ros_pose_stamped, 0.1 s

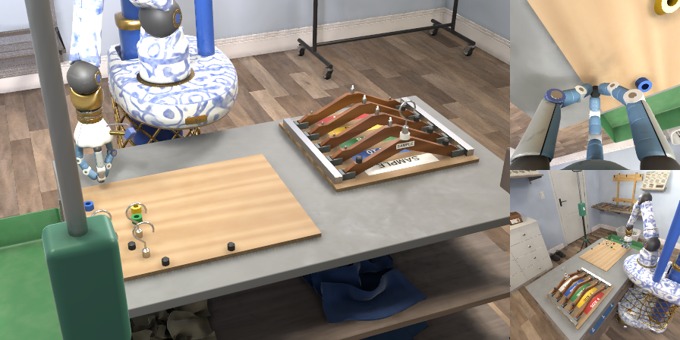R 359 -241 52, 0 1 -100, 53 -85 -1, 11, tips 0 -13 146, 12 7 147, -12 6 146. Base. Camera 1873 -360 921, -82 28 -51, 33 94 -2
pose: {position: {x: 0.3593, y: -0.2407, z: 0.0522}, orientation: {x: -0.961, y: -0.277, z: -0.001, w: 0.003}}
gripper: {position: 0.0109}
thumb: {thumb_x: 0.0000, thumb_y: -0.0130, thumb_z: 0.1464}
index: {index_x: 0.0121, index_y: 0.0070, index_z: 0.1467}
middle: {middle_x: -0.0117, middle_y: 0.0065, middle_z: 0.1465}
base: {forward: 0.0000, left: 0.0000, turn_left: 0.000}

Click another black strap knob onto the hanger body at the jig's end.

pose: {position: {x: 0.3642, y: -0.1898, z: 0.0555}, orientation: {x: -0.950, y: -0.314, z: -0.001, w: 0.003}}
gripper: {position: 0.0000}
thumb: {thumb_x: 0.0000, thumb_y: -0.0044, thumb_z: 0.1426}
index: {index_x: 0.0007, index_y: 0.0003, index_z: 0.1402}
middle: {middle_x: -0.0003, middle_y: 0.0000, middle_z: 0.1401}
